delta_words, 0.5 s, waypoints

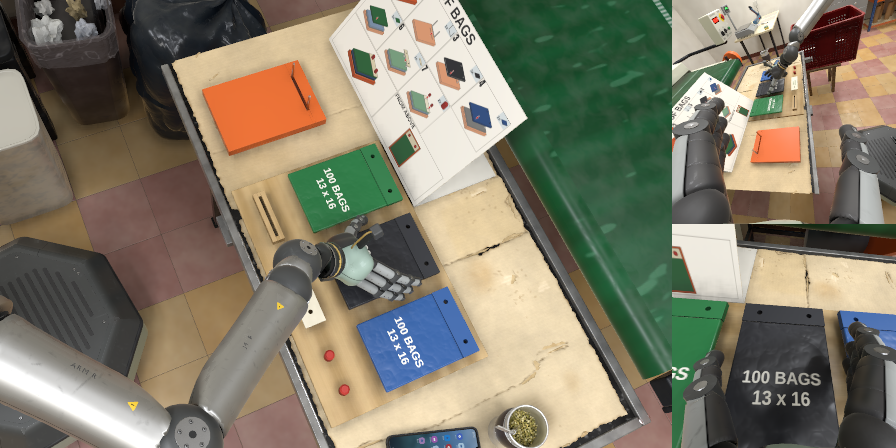R 231 1174 400, 72 62 30, 48 -13 -87, 126, tips 0 -80 142, 23 78 144, 0 78 144, -23 78 144. L -185 884 786, 53 41 -75, -84 35 -40, 126, tips 0 76 145, 23 -74 147, 0 -74 147, -23 -74 147. Base. Camera 2013, 11 93 36, 99 -12 0

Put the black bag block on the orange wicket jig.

R down 16 away 1 tipaway 0t500499500i500500500m500501500r500500500 L right 0 tipaway 0 B500500500
